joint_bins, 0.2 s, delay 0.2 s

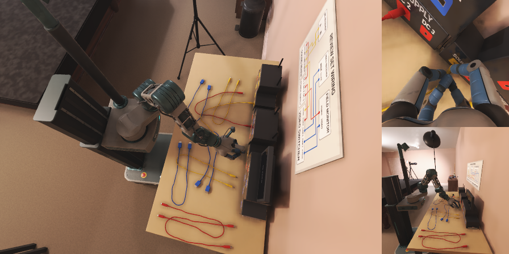R joints -50 86 40 122 -24 -21 58, 630 -54 30, 72 -6 -69, -9 -100 0, 1, tips 0 -10 157, 29 0 156, 0 10 157, 8 0 142. Torso joints 573. Base. Camera 506 -336 1064, -13 36 -92, 99 11 -10

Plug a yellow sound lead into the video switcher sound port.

128 123 122 129 138 140 137 0 128 129 128 128 128 128 128 127 127 128 128 128 128 128 128 128
